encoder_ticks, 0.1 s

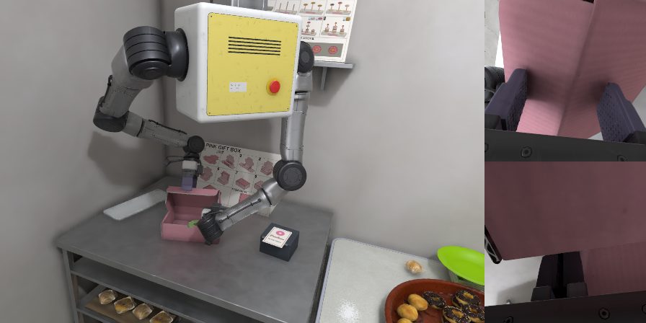R joints -13 0 -65 65 -89 -101 123, 190 -52 125, 81 -58 -13, 58 81 1, 2. L joints 58 13 -112 96 77 -82 -33, 268 39 201, -38 26 -89, 74 -50 -46, 74. Torso joints 695. Base. Camera -772 440 722, 80 -49 -34, -51 -86 5
1902,2051,1309,2791,1041,904,3447,2,2704,2195,768,3142,2926,1115,1671,74,695,0,0,2048

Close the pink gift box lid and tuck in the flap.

1902,2052,1309,2791,1041,904,3450,0,2688,2200,756,3141,2852,1162,1685,64,695,0,0,2048
